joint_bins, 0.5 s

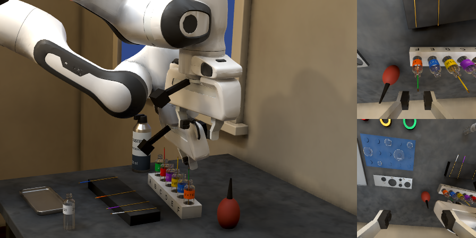R joints 5 0 4 114 0 67 9, 607 -275 1106, 0 0 -100, 0 100 0, 80. L joints 33 46 8 67 -14 54 31, 701 -125 983, 25 -6 -97, 24 97 0, 22. Camera -81 -1177 1382, 56 80 -22, 82 -57 4

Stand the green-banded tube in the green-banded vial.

128 128 128 128 128 128 128 255 128 133 127 132 127 119 130 1
